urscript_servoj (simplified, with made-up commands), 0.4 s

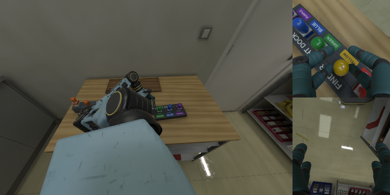R joints 128 50 -117 116 -67 83 149, 411 -181 273, 0 0 -100, 0 100 0, 112, tips 19 -66 131, 19 66 131, -19 66 131, -19 -66 131. L joints -48 19 66 119 93 -99 8, 203 440 110, 39 -51 -77, -79 -61 0, 23, tips 19 20 131, 19 -19 131, -19 -20 131, -19 20 131. Torso joints 718. Base. Head 74 47. Camera 73 77 618, 18 65 -73, 96 -27 0
right: servoj([2.2416, 0.8665, -2.0432, 2.0229, -1.1656, 1.4541, 2.6013])
right: rq_move(0)
right: set_thumb([0.019, -0.066, 0.131])
right: set_index([0.019, 0.066, 0.131])
right: set_middle([-0.019, 0.066, 0.131])
right: set_ring([-0.019, -0.066, 0.131])
left: servoj([-0.8448, 0.3343, 1.1505, 2.0773, 1.6189, -1.7313, 0.1420])
left: rq_move(203)
left: set_thumb([0.019, 0.020, 0.131])
left: set_index([0.019, -0.019, 0.131])
left: set_middle([-0.019, -0.020, 0.131])
left: set_ring([-0.019, 0.020, 0.131])
set_torso([0.718])
set_base([0.000, 0.000, 0.0000])
set_head([1.2949, 0.8245])

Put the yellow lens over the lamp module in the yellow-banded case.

left: servoj([-0.8384, 0.3197, 1.1097, 2.0502, 1.5832, -1.7030, 0.1026])
left: set_thumb([0.019, 0.020, 0.132])
left: set_index([0.019, -0.020, 0.131])
left: set_middle([-0.019, -0.013, 0.129])
left: set_ring([-0.019, 0.014, 0.130])
set_base([0.000, 0.000, -0.0003])
set_head([1.2924, 0.8244])
